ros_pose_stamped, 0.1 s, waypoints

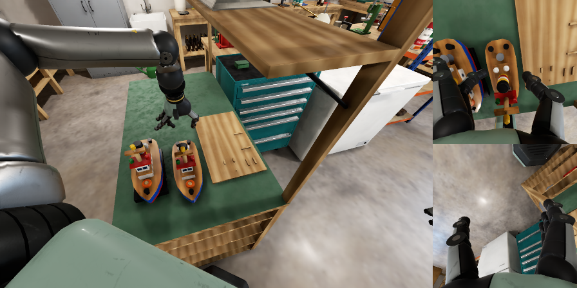R 380 -395 1180, 0 1 -100, 0 100 1, 126, tips 0 -75 145, 23 74 147, 0 74 147, -23 74 147. L 556 345 1062, 19 10 -98, 38 -93 -2, 62, tips 0 41 145, 23 -100 131, 0 -39 147, -23 -98 133. Base. Head 22 47. Camera 128 30 1511, 63 25 -74, 37 -93 0
right_pose: {position: {x: 0.3795, y: -0.3951, z: 1.1795}, orientation: {x: -0.001, y: 1.000, z: 0.003, w: 0.000}}
right_gripper: {position: 0.1261}
right_thumb: {thumb_x: 0.0000, thumb_y: -0.0753, thumb_z: 0.1451}
right_index: {index_x: 0.0230, index_y: 0.0737, index_z: 0.1467}
right_middle: {middle_x: 0.0000, middle_y: 0.0737, middle_z: 0.1467}
right_ring: {ring_x: -0.0230, ring_y: 0.0737, ring_z: 0.1467}
left_pose: {position: {x: 0.5562, y: 0.3446, z: 1.0623}, orientation: {x: -0.976, y: -0.190, z: -0.103, w: 0.029}}
left_gripper: {position: 0.0620}
left_thumb: {thumb_x: 0.0000, thumb_y: 0.0411, thumb_z: 0.1451}
left_index: {index_x: 0.0230, index_y: -0.1001, index_z: 0.1314}
left_middle: {middle_x: 0.0000, middle_y: -0.0386, middle_z: 0.1468}
left_ring: {ring_x: -0.0230, ring_y: -0.0983, ring_z: 0.1329}
base: {forward: 0.0000, left: 0.0000, turn_left: 0.000}
head: {pan: 0.377, tilt: 0.827}

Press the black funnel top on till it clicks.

right_pose: {position: {x: 0.3788, y: -0.3955, z: 1.1794}, orientation: {x: 0.000, y: 1.000, z: 0.000, w: -0.001}}
right_index: {index_x: 0.0230, index_y: 0.0736, index_z: 0.1468}
right_middle: {middle_x: 0.0000, middle_y: 0.0736, middle_z: 0.1468}
right_ring: {ring_x: -0.0230, ring_y: 0.0736, ring_z: 0.1468}
left_pose: {position: {x: 0.5787, y: 0.3514, z: 1.0733}, orientation: {x: -0.972, y: -0.221, z: -0.074, w: 0.024}}
left_gripper: {position: 0.0618}
left_index: {index_x: 0.0230, index_y: -0.1033, index_z: 0.1283}
left_middle: {middle_x: 0.0000, middle_y: -0.0383, middle_z: 0.1467}
left_ring: {ring_x: -0.0230, ring_y: -0.1025, ring_z: 0.1288}
base: {forward: 0.0002, left: 0.0004, turn_left: 0.000}
